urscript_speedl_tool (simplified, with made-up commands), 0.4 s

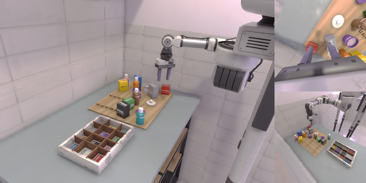R 181 422 1061, 0 100 0, -92 0 -40, 50. Base. Camera 562, 2 44 90, 100 -6 0

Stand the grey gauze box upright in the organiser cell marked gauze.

speedl(in_tool([-0.058, 0.096, 0.047, 0.00, 0.00, -0.15]), a=5)
rq_move(140)
set_base([0.000, 0.000, 0.000])
